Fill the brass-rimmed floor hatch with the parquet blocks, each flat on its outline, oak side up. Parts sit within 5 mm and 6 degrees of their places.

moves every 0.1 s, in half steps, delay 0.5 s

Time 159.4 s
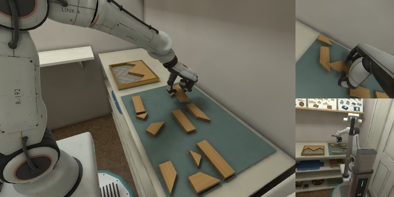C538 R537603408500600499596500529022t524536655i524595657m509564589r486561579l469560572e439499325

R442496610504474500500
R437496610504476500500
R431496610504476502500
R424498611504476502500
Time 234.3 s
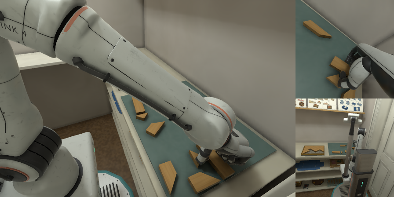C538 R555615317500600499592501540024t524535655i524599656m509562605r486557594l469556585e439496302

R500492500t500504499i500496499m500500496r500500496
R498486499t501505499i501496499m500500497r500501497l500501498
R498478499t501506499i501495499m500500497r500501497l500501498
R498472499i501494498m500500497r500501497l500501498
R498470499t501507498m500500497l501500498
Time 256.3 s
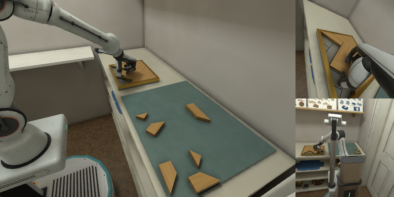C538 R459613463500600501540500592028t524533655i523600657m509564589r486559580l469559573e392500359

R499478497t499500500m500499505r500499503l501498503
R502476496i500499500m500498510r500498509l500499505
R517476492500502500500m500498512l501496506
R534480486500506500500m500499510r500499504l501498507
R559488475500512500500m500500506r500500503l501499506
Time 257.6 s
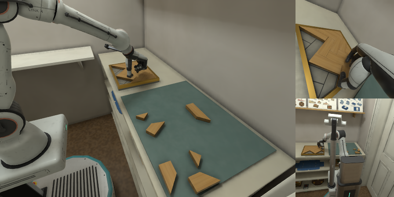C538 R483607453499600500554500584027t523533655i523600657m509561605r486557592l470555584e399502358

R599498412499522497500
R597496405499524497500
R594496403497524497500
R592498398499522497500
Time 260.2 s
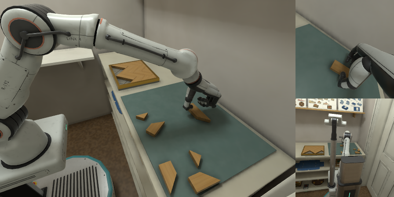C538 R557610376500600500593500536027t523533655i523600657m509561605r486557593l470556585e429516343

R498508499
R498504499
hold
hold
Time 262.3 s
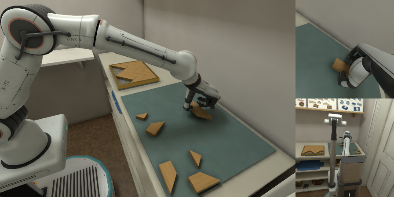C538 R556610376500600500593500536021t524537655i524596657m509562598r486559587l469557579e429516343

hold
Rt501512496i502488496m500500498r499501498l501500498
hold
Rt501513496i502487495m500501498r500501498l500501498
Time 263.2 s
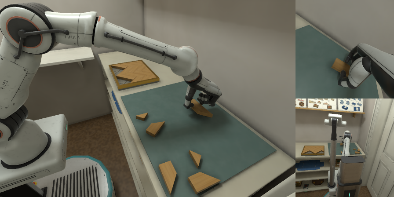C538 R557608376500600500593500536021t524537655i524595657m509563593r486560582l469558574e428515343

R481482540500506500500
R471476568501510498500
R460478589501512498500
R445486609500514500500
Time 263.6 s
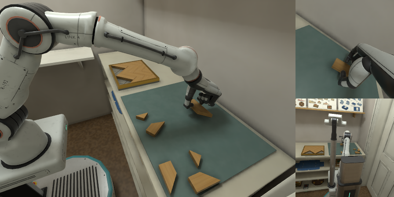C538 R556608376500600500593500536021t524537656i524595657m509564591r486561581l469559573e428515343

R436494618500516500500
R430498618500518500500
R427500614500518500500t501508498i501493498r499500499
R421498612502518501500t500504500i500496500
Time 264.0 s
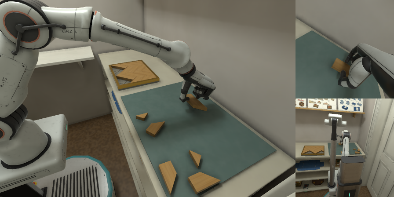C538 R551604390501600501596499529021t524537655i524595657m509564589r486561580l468559573e423512348

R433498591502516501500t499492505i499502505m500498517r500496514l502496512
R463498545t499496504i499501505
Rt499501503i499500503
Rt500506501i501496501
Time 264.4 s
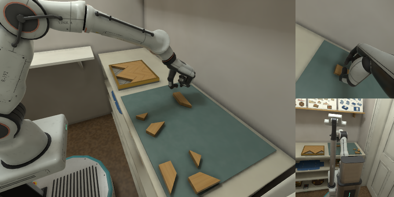C538 R537603415501600501599498516000t525552650i526581651m509564589r486561580l468559573e416509357

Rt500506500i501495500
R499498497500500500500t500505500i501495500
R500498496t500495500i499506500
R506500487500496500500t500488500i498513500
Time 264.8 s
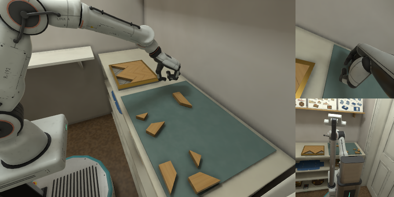C538 R528603428502600501600498509000t524551654i526581656m509562605r486557593l470555584e412509362

R515502474500494500500t500483500i498516499
R526504459500490500500t499484500i498516500
R534506445500486500500
R539506434500482500500t499494501i499506500
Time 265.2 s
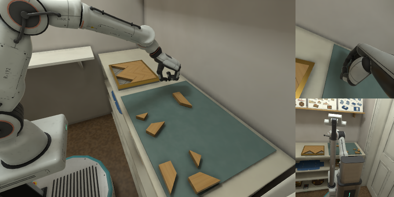C538 R528603428502600501600498509000t525555654i527578657m509562606r486557594l470555584e412509362

R539506430499482502500t499498500
R535506433499484502500t500499500
R531506444502486501500
R520508459503490499500
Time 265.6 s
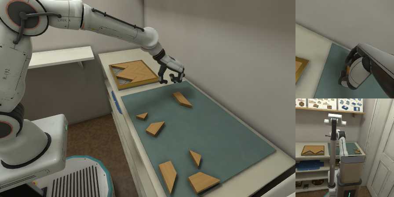C538 R533605420501600501599499517024t524535654i524598657m509562606r486557594l470555584e415509359

R512512472500494500500
R504512486
R500508496
R498506499
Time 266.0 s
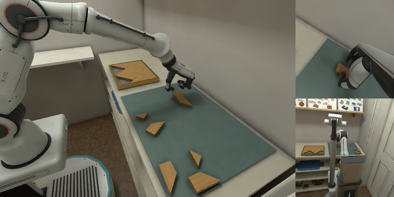C538 R541607406500600500595500530027t523533655i524600656m509562606r486557594l470555584e419511353

R498504499
hold
hold
R498502499
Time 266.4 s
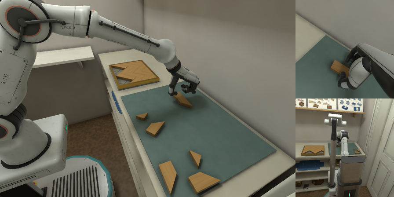C538 R543609402499600500595501532027t523533655i524600656m509562606r486557594l470555584e421511352

R500510500
R501516498
R499518497
R498514499
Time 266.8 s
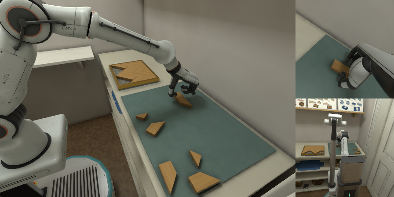C538 R543610402500600500595500532027t523533655i524600656m509562606r486557594l470555584e421512352

R498510499
R498506499
hold
R498500499
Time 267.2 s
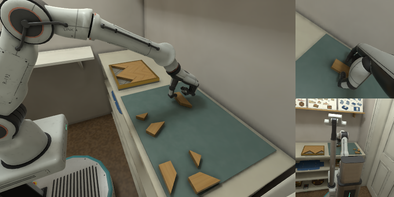C538 R543613402499600500595501532027t523533655i524600656m509562606r486557594l470555584e422512353

Rt500505500i500497500
Rt501507500i501495500
hold
Rt500499500i500499500
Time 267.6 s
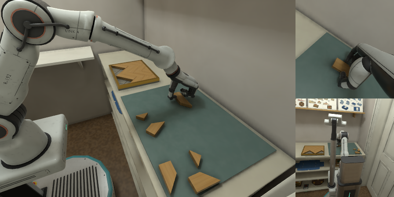C538 R543615402500600500595500532027t523533655i524600656m509562606r486557594l470555584e423513353

Rt500503498i500496498m500500498r500500499l500501499
Rt500508497i501491497m500499495r500500496l501501497
Ri501492497l501501496
R499492497t501510497i502491497m500500495r500500496l501501496
R499484497t501511497i502490497m500500495r500500496l500500496
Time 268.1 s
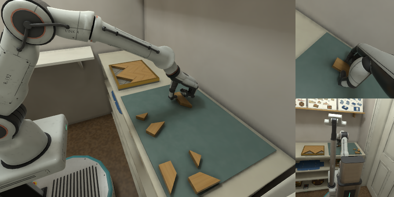C538 R543615402500600500595500532021t524537655i524596656m509562605r486557593l470556584e423513353

R498474499t501511496i502489496r500501496l500501497
R498470499t501512496m500500496r500501496l500501497
R500470500t501513495i501488495m500500496r500501496l501501497
R501474498i502487495m500500496r500501496l500501497
R498482499t501514495m500501496l500501497
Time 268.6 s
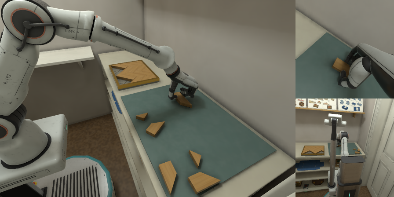C538 R543614402499600500595500532020t524537655i524596656m509562599r486557588l470556579e422512353

R498490499i502486495r499501497
R498494499
Rm500502498r499502498l500501499
hold
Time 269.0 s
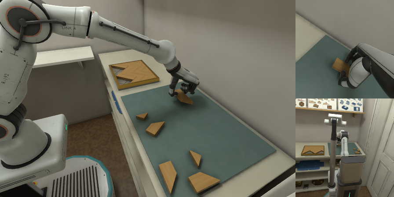C538 R543609402500600500595500532020t524537655i524596656m509561593r486558583l470558575e421511352

hold
R489488515501504498500
R478480536501506498500
R461476561500510500500
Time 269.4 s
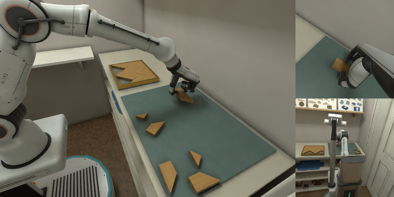C538 R543607402500600500595500532021t524537655i524596657m509564590r485560580l469559573e421511352

R449480578500514500500
R432484597500518500500
R422492606498520499500
R416500605498522499500
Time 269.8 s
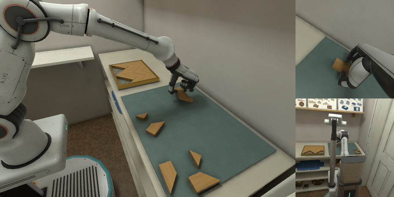C538 R541605406500600501595500530022t524537655i524596657m509564589r485560580l469560573e419510353

R413500602500520500500
R408498598502520501500
R407498591500520500500
R401498588499520502500
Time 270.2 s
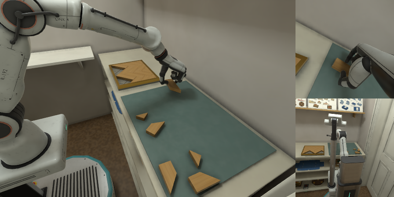C538 R527603426500600501598499517022t524537655i524596657m509564589r485560580l469560573e412508360

R398498585499520502500
R400500577501520503500
R394500574501520503500
R389500570501520503500
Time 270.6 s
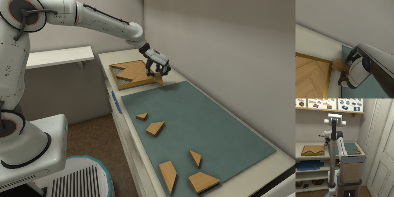C538 R508603447502600501600498501022t524537655i524596657m509564589r485560580l469560573e405509369

R390500564499520502500
R388500559499520502500
R387500556500520504500
R393500546500518504500
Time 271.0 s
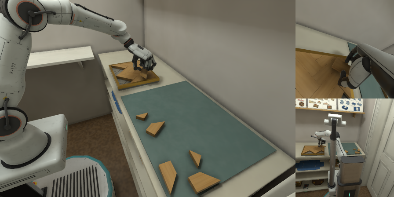C538 R486603465502600502599498485022t524537655i524596657m509564589r485560580l469560573e398511378

R406502536501514503500
R429508524501510503500
R450514515498508504500
R476518505498504504500
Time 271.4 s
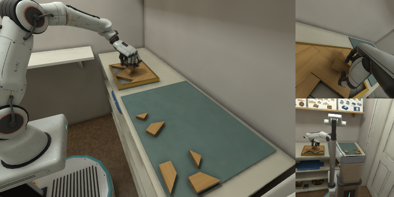C538 R462603479503600502595498470022t524537655i524596657m509564589r485560580l469560573e391515388

R494516499
R501512498
R501508498
R499502497
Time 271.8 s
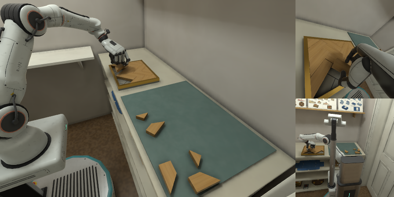C538 R446604485503600502592498461022t524537655i524596657m509564589r485560580l469560573e386519393

hold
hold
hold
R499498497
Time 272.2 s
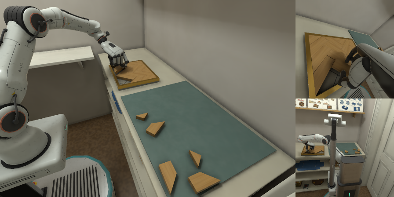C538 R446608486502600502592499461022t524537655i524596657m509564589r485560580l469560573e386520395

hold
hold
R500498496
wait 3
R499498497
R497500497
R497504497503500499500
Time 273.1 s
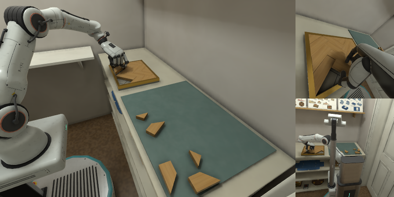C538 R446608485502600502592499461022t524537655i524596657m509564589r485560580l469560573e386520394

R499506497
R499508497
R499510497
R499512497
R501510498
R502508496
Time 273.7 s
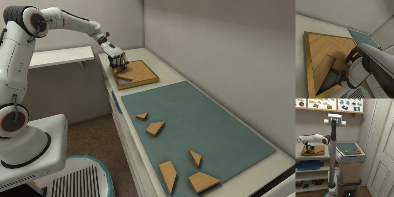C538 R445609485503600503592499461022t524537655i524596657m509564589r485560580l469560573e386519394

R502504496
R502500496
R502498496
hold
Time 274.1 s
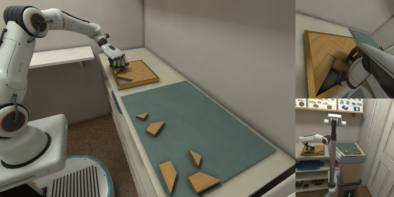C538 R445612485503600503592499461022t524537655i524596657m509564589r485560580l469560573e386520395

hold
Rt501509497i501492497
Rt500502500i500499500
Rt500499500i500501500
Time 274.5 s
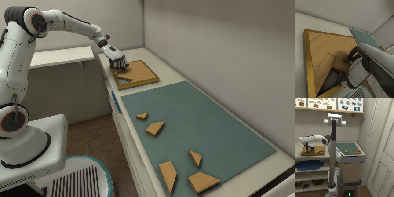C538 R446613485503600503592499461022t524537655i524596657m509564589r485560580l469560573e386520395

Rt500498500i500502500
Rt500497500i500503500
Ri500504500m500499504r500499502l500499502
Rm500499508r500498506l501497507
Rt500499499m500499508r500499505l501498505
Rm500500509r500498509l502497505
Rm500499507l501498504
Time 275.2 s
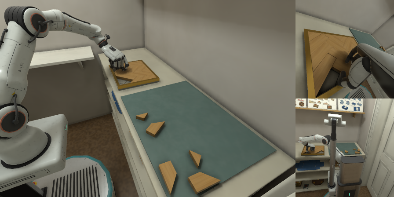C538 R446613485503600503592499461024t524535655i524597657m509564589r485560580l469560573e387520395

R499496497m500499506r500499507l501498504
R499492497r500500503
R499484497m500500502r500500502l500500502
R499478497
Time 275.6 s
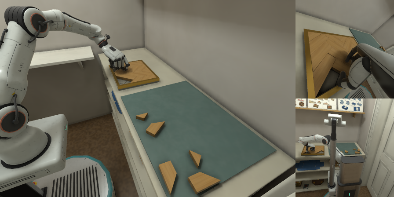C538 R446613485503600503592499461027t524533655i524600657m509563597r485559586l469557578e387520395

R505476493l500501502
R522478483500498500500
R544482469500494500500
R567490450500492500500l501500500
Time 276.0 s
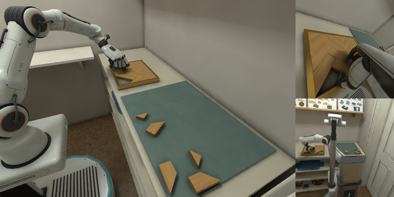C538 R446612485503600503592499461026t524533655i524600657m509562604r486557593l470555583e386519394

R585496434500490500500
R599498416500488500500
R601496406500488500500
R600496399499488497500
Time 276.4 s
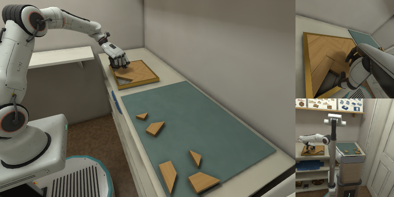C538 R450608483503600503593499462027t524533655i524600657m509562605r486557594l469555585e388517391

R594496397499486497500
R590498393499486497500
R585498388501488498500
R578498383501488498500
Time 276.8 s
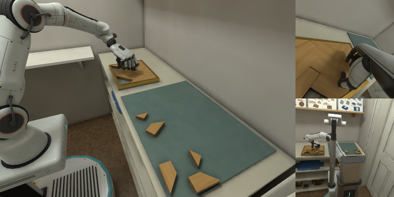C538 R472607465501600503596500471027t524533655i524600657m509562605r486557594l470555585e394510379

R572496383499488497500
R567496379499488497500
R563496374498488499500
R556496369498488499500
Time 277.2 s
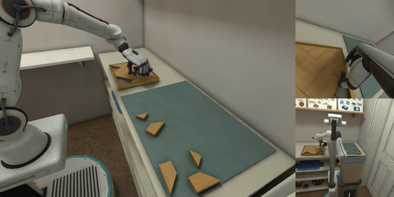C538 R490607445501600502598499481027t524533655i524600657m509562605r486557594l470555585e397504366

R548498373499488497500
R542496372499488497500
R537496368499488497500
R530498369499488497500
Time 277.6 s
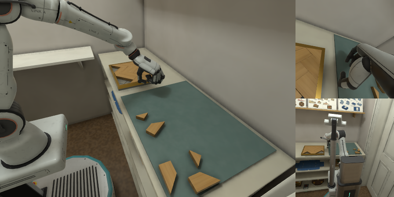C538 R505607420501600502600499491027t524533655i524600657m509562605r486557594l470555585e398501355

R525498371498488499500
R517496379498488499500
R510498385498488499500
R507498383498488499500
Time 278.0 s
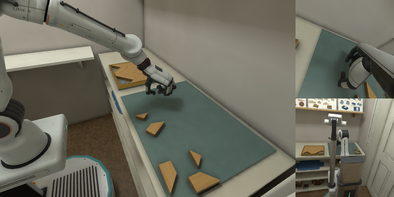C538 R516607392501600502600499501027t524533655i524600657m509562605r486557594l470555585e397498345

R503498386500488500500
R497498386500488500500
R490498381497488501500
R485498378497488501500
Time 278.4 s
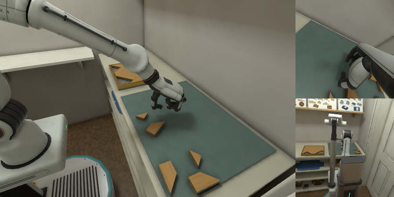C538 R521607362501600501599499512027t524533655i524600657m509562605r486557594l470555585e396497337

R481500377498486499500
R477500386498486499500
R474498393497488501500
R476502418497492501500
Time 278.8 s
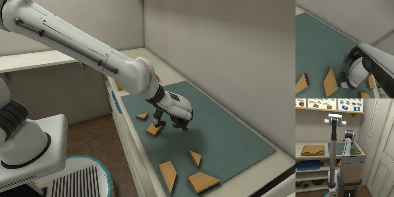C538 R521607336500600501598499521027t524533655i524600657m509562605r486557594l470555585e396497331

R482508445499494502500
R489512469
R495512487
R497508501497500501500
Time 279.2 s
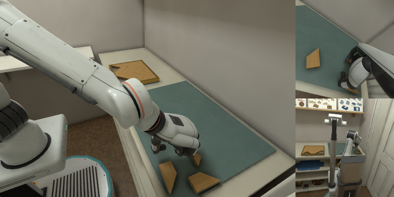C538 R517607314501600501596499529027t524533655i524600657m509562605r486557594l470555585e397498325

R498506504
hold
R498500499
hold
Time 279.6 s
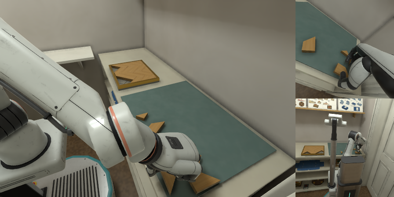C538 R514609303500600501595499533027t524533655i524600657m509562605r486557594l470555585e398499322

hold
hold
hold
hold
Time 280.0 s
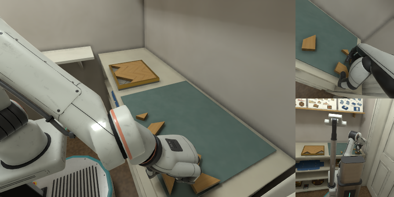C538 R514610303500600500595500533027t524533655i524600657m509562605r486557594l470555585e398499322

R498498504
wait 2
R498500499
R498504499
R498510499
R496516500
R496518500
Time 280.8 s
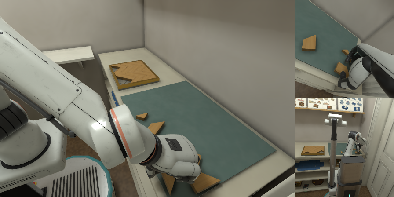C538 R514610303500600500595500533027t524533655i524600657m509562605r486557594l470555585e398499322

R498516499
R498512499
R498506499
R497502501
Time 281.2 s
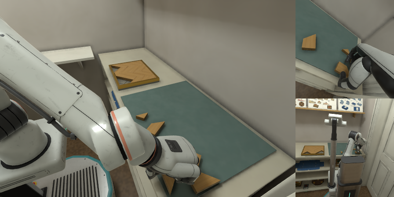C538 R513612303500600500595500533027t524533655i524600657m509562605r486557594l470555585e399499322

hold
hold
hold
Rt500507500i500495500
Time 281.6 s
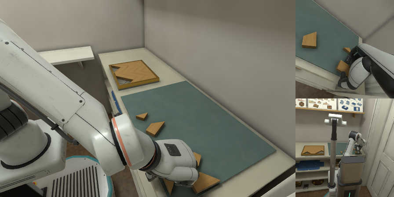C538 R513615303500600500595500533027t524533655i524600657m509562605r486557594l470555585e400499321

hold
Ri500495500
Rt500500499i500498499
Rt501505498i501493497m500500497r500500497l500501497
Rt501510496i502488495m500499495r500500496l501500496
R500496500t501513496i502487495r500500496l501501496
